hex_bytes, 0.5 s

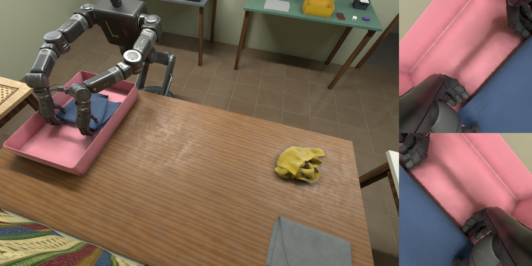R -748 838 681, 2 96 29, -8 29 -95, 48, tips 15 15 124, 21 78 125, 4 79 125, -12 79 122, -28 81 109. L -560 837 619, 15 96 26, 46 -29 84, 49, tips 15 -15 124, 21 -79 125, 4 -79 125, -12 -79 122, -28 -81 109. Base. Camera 870, 2 82 57, 100 -2 0

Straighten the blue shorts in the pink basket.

8028147E98008008007EB8008008008008008008008008008008008008008008007FF7E87EC8008008007DB800800800800800800800800800800800800800800800800800800
